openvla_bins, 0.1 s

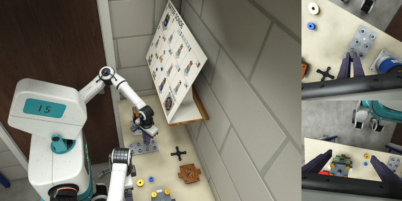R -104 376 1016, -1 69 72, -25 -70 67, 128. L -24 240 1377, -1 69 72, -74 -49 46, 9. Base. Camera 1254, 1 -70 -72

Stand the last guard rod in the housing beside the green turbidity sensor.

128 128 128 128 128 128 255 128 120 121 128 127 127 0 128 128 128
